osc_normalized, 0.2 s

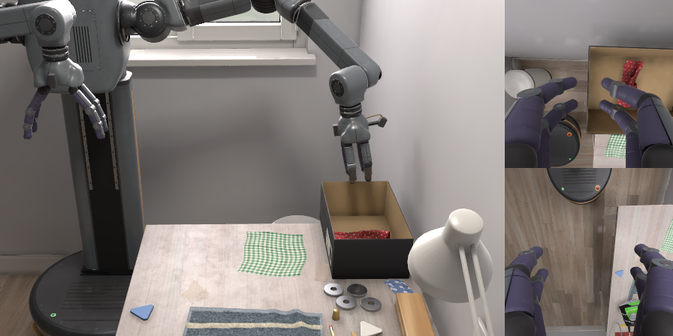R 529 75 1098, 0 0 -100, 0 100 0, 151, tips 22 -87 176, 22 87 176, -22 87 176, -22 -87 176. L 368 828 895, 0 17 -99, 100 1 0, 40, tips 22 30 176, 22 -30 176, -22 -29 176, -22 29 176. Camera 1992 522 1687, -90 0 -43, 1 100 -1

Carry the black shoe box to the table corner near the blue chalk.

[0.000, -0.001, 0.000, 0.000, 0.000, 0.000, -1.00, 0.000, 0.000, 0.000, 0.000, 0.000, 0.000, 0.000, 0.000, 0.000, 0.000, 0.000, 0.000, -0.003, 0.000, -0.001, 0.000, 0.000, 0.000, 0.47, 0.000, 0.000, 0.000, 0.000, 0.000, 0.000, 0.000, 0.000, 0.000, 0.000, 0.000, 0.000]
